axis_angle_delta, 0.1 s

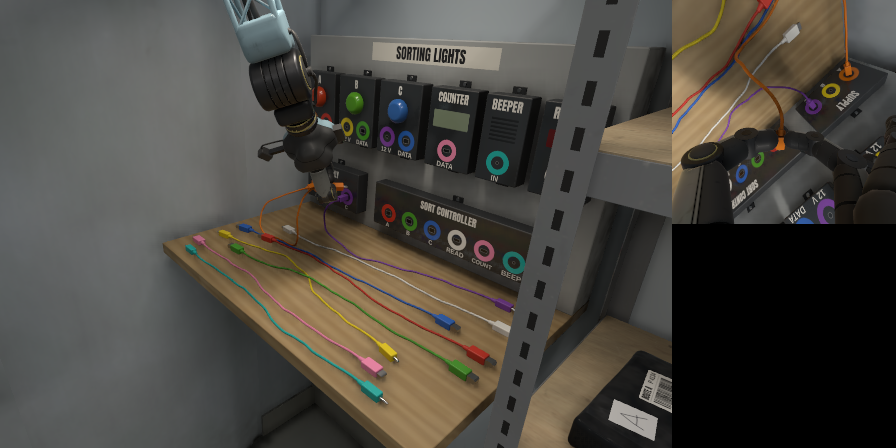R 795 159 152, 56 22 -80, 46 72 52, 6, tips 0 -19 157, 30 126 155, 0 10 160, -30 119 162. Camera 255 -535 447, 57 71 -40, 79 -62 3

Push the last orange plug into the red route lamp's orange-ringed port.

position: 1.3 4.9 2.3; rotation: 0.44 -0.22 0.87 10.3; gripper: 0.0; thumb: 0.0 2.0 -1.2; index: 0.0 0.1 -0.1; middle: 0.0 -3.1 -2.4; ring: 0.0 0.2 -0.2
